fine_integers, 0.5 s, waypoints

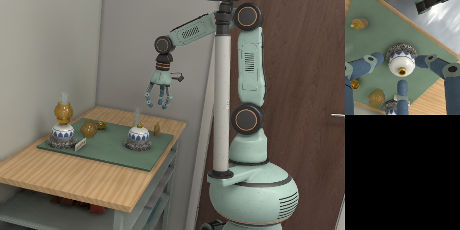R 306 171 200, -1 1 -100, -64 76 1, 51, tips 0 -41 147, 26 15 147, -26 15 147. Base. Camera -903 1182 640, 71 -64 -29, -64 -76 12
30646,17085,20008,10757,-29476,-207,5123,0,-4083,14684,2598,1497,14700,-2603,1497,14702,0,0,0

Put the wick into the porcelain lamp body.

38488,8838,14909,14332,-27922,-62,2987,0,-2644,14666,2227,1332,14682,-2269,1323,14585,-5,13,0
